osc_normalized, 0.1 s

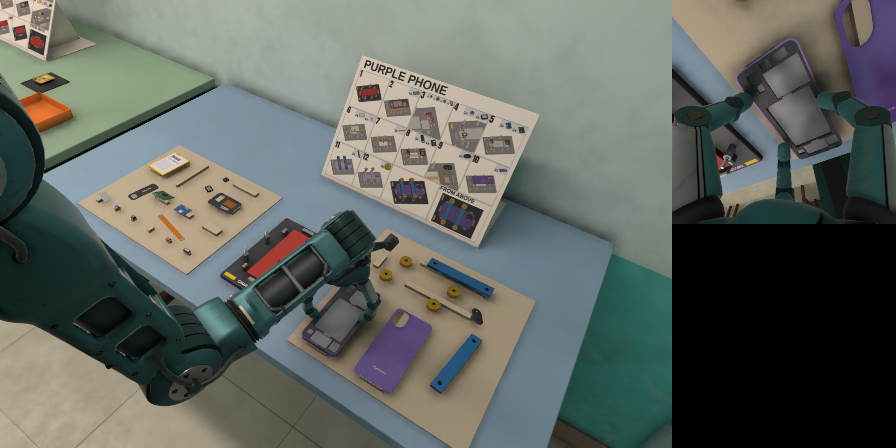R 449 -170 30, 0 0 -100, -97 -24 0, 84, tips 0 -49 153, 44 26 153, -44 25 153. Base. Camera -69 -293 719, 71 19 -68, 31 -95 6

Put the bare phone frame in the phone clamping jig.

[0.000, 0.000, 0.000, 0.000, 0.000, 0.000, 0.09, 0.000, 0.016, -0.003, -0.017, -0.010, -0.007, 0.013, -0.011, -0.006, 0.000, 0.000, 0.000]
